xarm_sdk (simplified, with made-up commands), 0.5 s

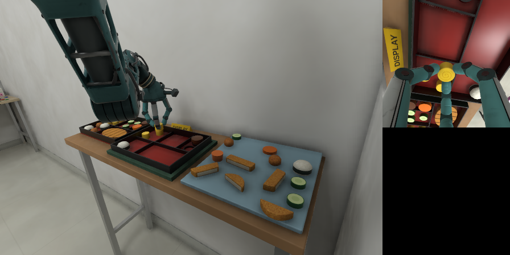R 441 295 81, 0 -1 -100, -96 27 -1, 28, tips 0 -22 152, 19 11 152, -19 11 152. Base. Camera -25 -260 345, 71 60 -38, 61 -78 -9
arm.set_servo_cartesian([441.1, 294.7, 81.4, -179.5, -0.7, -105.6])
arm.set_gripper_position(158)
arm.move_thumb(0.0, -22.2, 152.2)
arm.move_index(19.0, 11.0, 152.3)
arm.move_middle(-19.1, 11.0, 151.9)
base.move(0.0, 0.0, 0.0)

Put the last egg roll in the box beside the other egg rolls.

arm.set_servo_cartesian([435.6, 324.2, 40.1, -179.7, -0.1, -98.5])
arm.set_gripper_position(72)
arm.move_thumb(0.0, -18.3, 151.0)
arm.move_index(16.0, 8.0, 151.3)
arm.move_middle(-15.3, 8.2, 150.1)
base.move(-0.1, 0.0, 0.0)
